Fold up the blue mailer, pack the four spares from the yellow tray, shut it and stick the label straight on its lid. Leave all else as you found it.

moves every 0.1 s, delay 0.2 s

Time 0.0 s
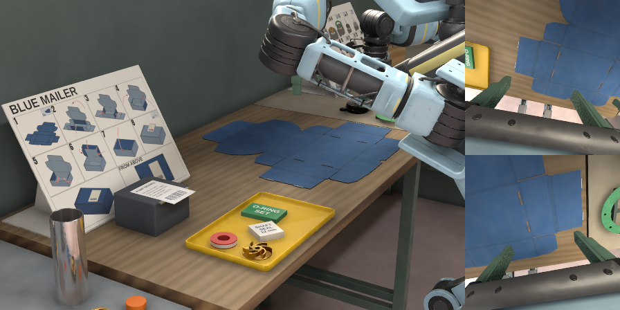C520 R597636732500600500552500585110e665592766 L545609669499600501551500586110e527568595

hold
R500498500 L500498500
R500493500e498503500 L500493500e498504503
R500486500e497502500 L501485500e497503504
R500480500e498496499 L500480500e499497504
R500475500501500501500e497492498 L500476500500500501500e501492504
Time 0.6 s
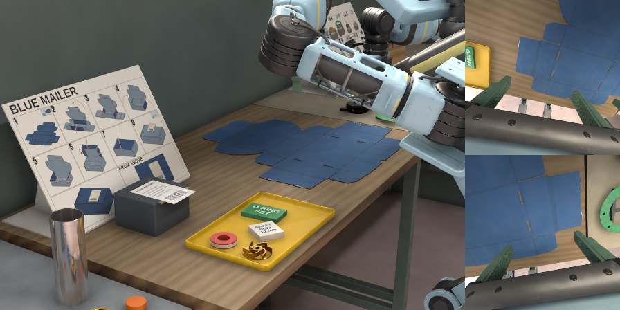C520 R597632732500600500552500585110e665592766 L546606669499600501551500586110e526569596

R500476500e497491498 L500476500e501489503
R500477500e498488498 L500476500e502486502
R500477500e498485498 L500477500e502485501
R500479500e499485498 L500479500e502485501
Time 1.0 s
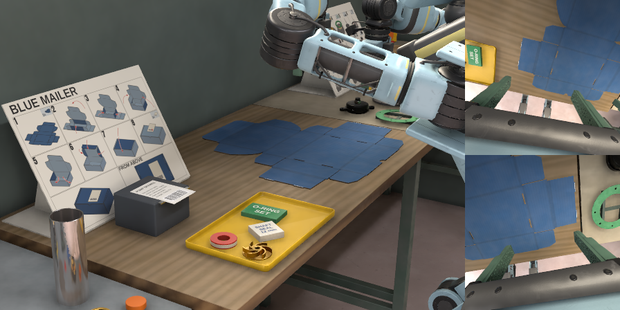C520 R597622732499600501552500585110e664588765 L546595669499600501551500586110e527564598

R500478500e499485498 L500478500e503483500
R499480500e499486498 L500480500e503484500
R500480500e499485497 L500480500e503485500
R500479500e501484497 L500479500501500500500e503483499
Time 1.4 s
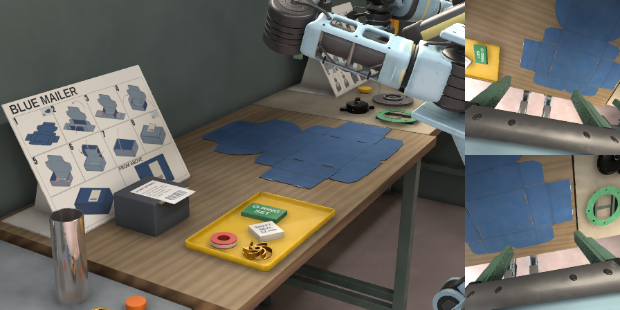C520 R597612732499600501552500585110e663581764 L546585669499600501551500586110e528557598

R500477500e501482496 L500477500e504480499
R500479500e501482496 L500479500e505480499
R500480500e501484495 L500481500e506482500
R500484500e502486494 L500485500e506484500
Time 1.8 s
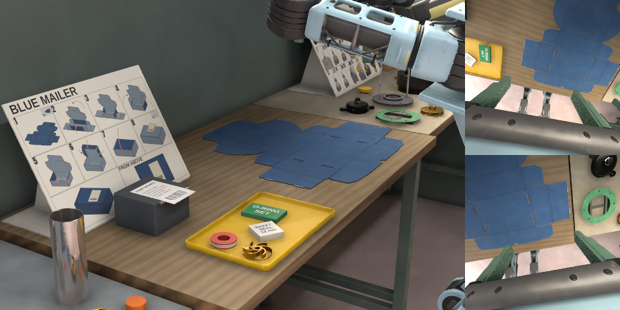C520 R597602732499600501552500585110e663574762 L546575669499600502551499586110e530548598

R500491500e502490494 L500491501499500500500e506488499
R500499500499500499500e500500496 L499500501499500499500e503498501
R500502500
hold
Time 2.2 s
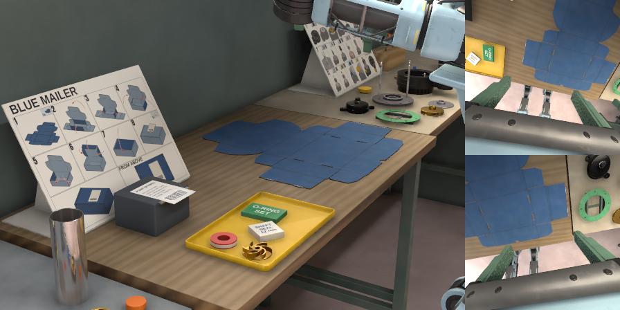C520 R597598732500600500552500585110e664570760 L545572669499600501551500586110e532544598

hold
R500498500
hold
B493498499
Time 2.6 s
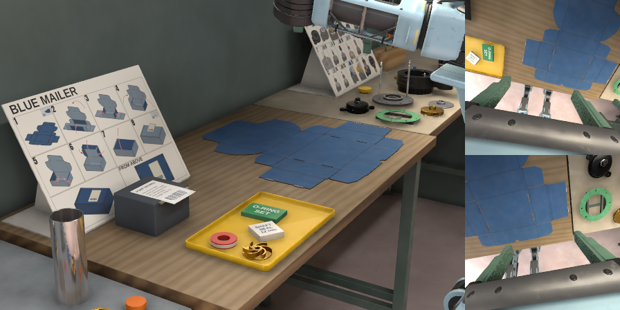C520 R597599732500600500552500585110e664571760 L545572669500600501551500586110e532544598

B480493497
B466488495
B457485494
B458485495
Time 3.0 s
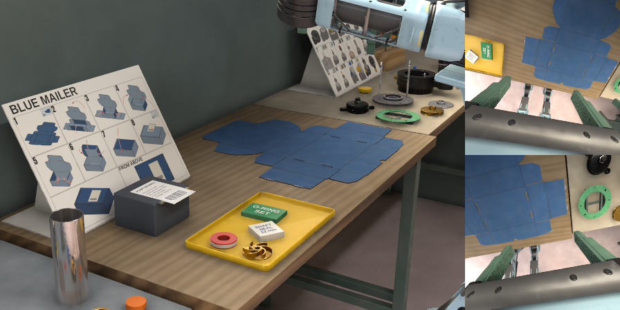C520 R605599731501600500553500585110e672571758 L552572669500600500552499586110e540544597

B468488496
B483494498
hold
hold
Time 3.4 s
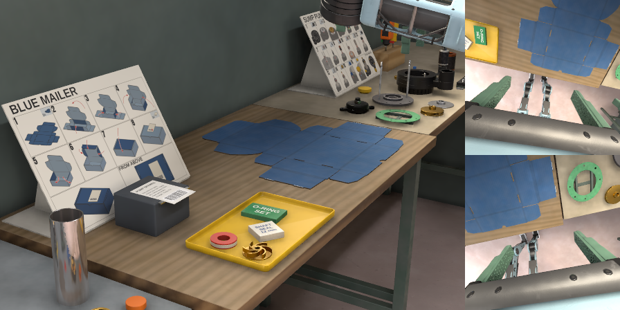C520 R623598728499600500554500584110e689570755 L571571667499600501553500585110e555544596

hold
hold
hold
hold
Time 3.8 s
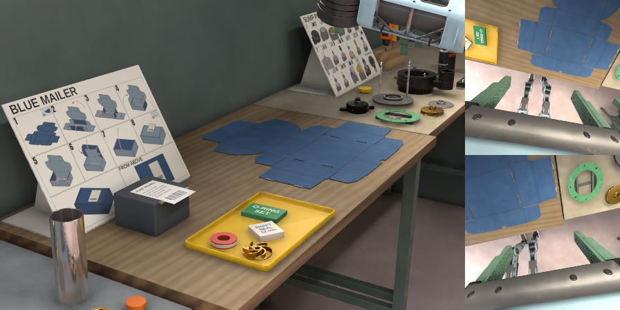C520 R621599728500600500554500584110e688570755 L568572667500600501553500585110e554544596

hold
hold
hold
hold
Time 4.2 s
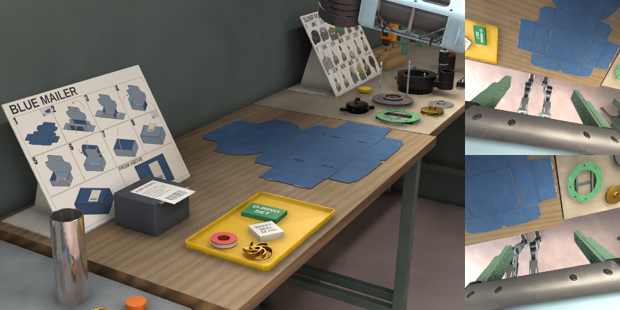C520 R621599728500600500554500584110e689570755 L568572667500600501553500585110e554544596

R500500500
L502501501501500499500
L505503503501499497500
L508504505502498495500e500501501
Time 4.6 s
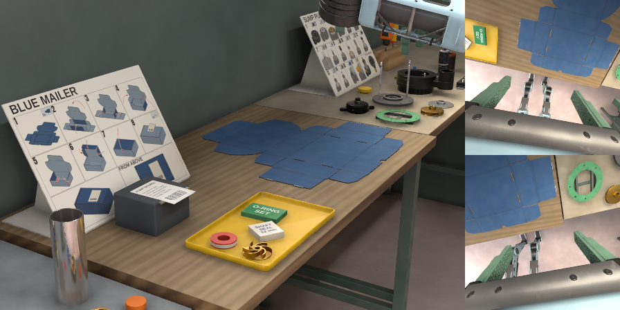C520 R622599728500600500554500584110e689570755 L569572667500600501553499585110e554544596

L511505508503498493500e500501500
L514505509504497491500e499503499
L518507510504496489500e499505500
L521507512504495488500e499505500
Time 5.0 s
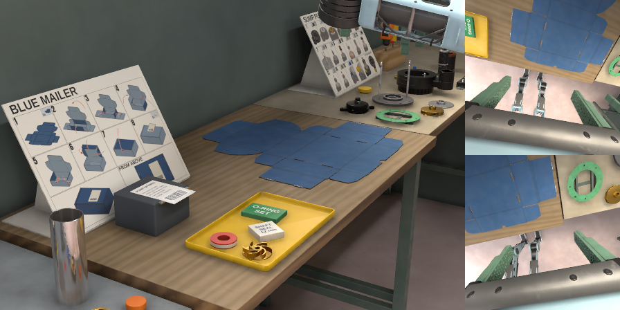C520 R622599728500600500554500584110e689570755 L574574670510599505549490586110e554545596

L524505514505494486500e499506500
L527504515505493483500e499507500
L528502516504492480500e499507500
L529500518504490479500e499508500
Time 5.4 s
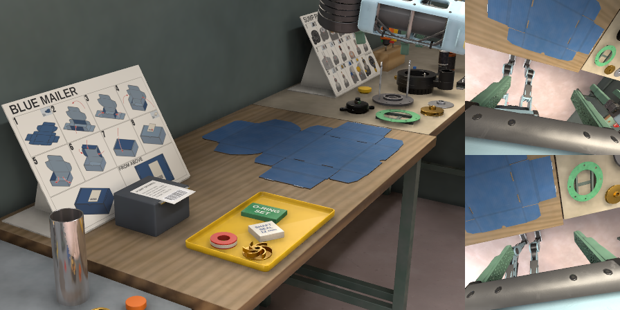C520 R622598728500600500554500584110e689570755 L584577676530594514538475589110e554548596

L530498519503488477500e499510500
L530493520503486475500e499509499
L529491522502484473500e499511500
L525487523500483471500e499511500
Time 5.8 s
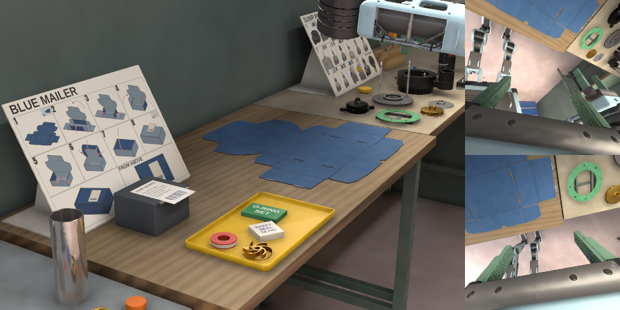C520 R622598728500600500554500584110e689570755 L597576684557578526510462592110e553552596

L521484524498482469500e499511499
L516482526497480468500e499512499
L509482528495479467500e499513499
L502483530493478466500e499513499
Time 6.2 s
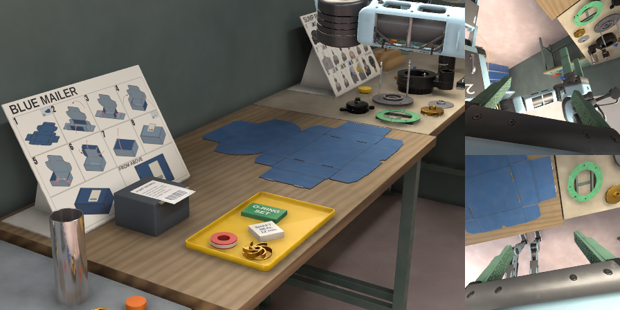C520 R622599728500600500554500584110e689570755 L606569695576548543468469590110e553556596

L493485531491477465500e499513499
L485488532489475464500e500514498
L477493531487474463500e500514498
L470501530486474463500e500514498
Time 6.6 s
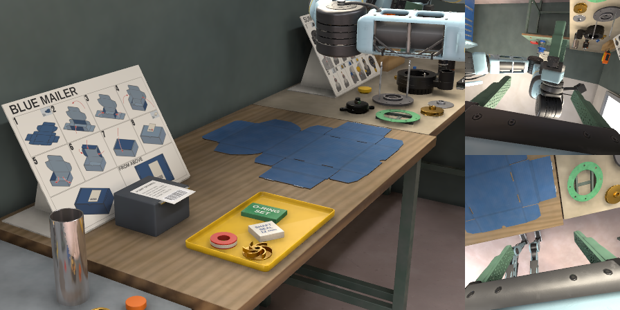C520 R622598728500600500554500584110e689571755 L604563708573515566432508573110e553562596

L463511528484474463500e500515499
L458519526483474463500e501514499
L456529522482473463500e502513499
L456539517480472463500
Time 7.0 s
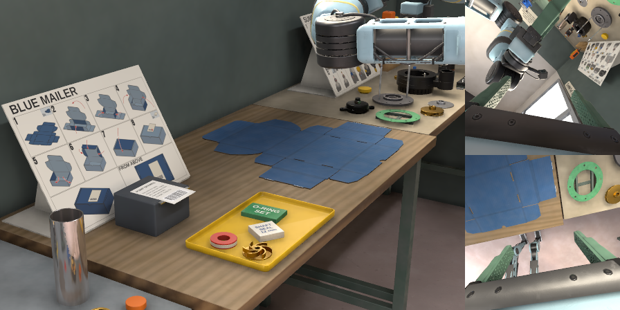C520 R622599728500600500554500584110e689571755 L589566721546499589431562536110e553568595

L457549512479473463500
L460556506478473463500
L464561500478472463500
L470562493478472464500
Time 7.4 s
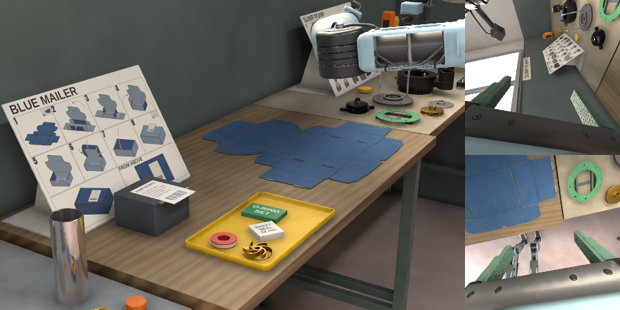C520 R622599728500600500554500584110e689570755 L570587726509514599472595489110e554573596

L476563486478472466500
L481558481479471468500e503506506
L485553477480471469500e503503507
L488545474481471471500e502500506
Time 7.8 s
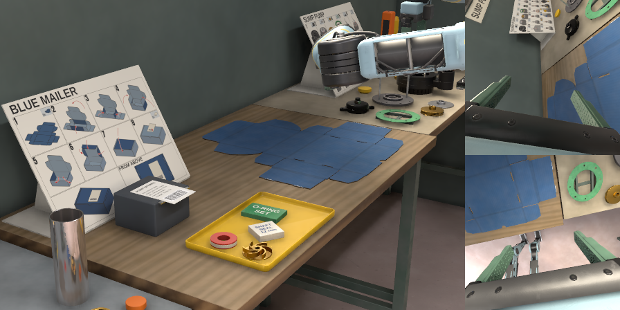C520 R622599728500600500554500584110e689570755 L559613721484546587534586461110e556577598

L490537472482471475500e502498506
L492530471484471478500e501497505
L493522470486472481500e501496504
L494517471487473484500e500495503
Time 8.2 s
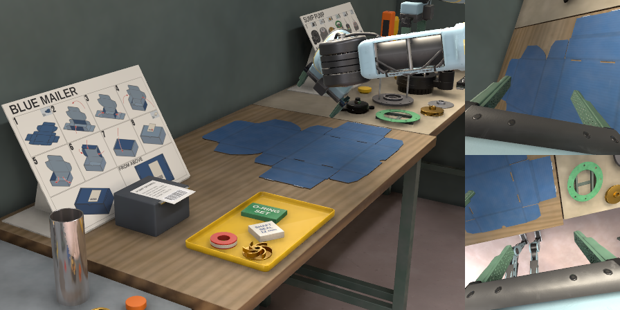C520 R622599728500600500554500584110e689571755 L554630709475574562579553468110e556577600

L495511473489475487500e500494503
L496508474490478490500e500495502
L497504477491480492500e500495501
L498504479492482493500e500496501
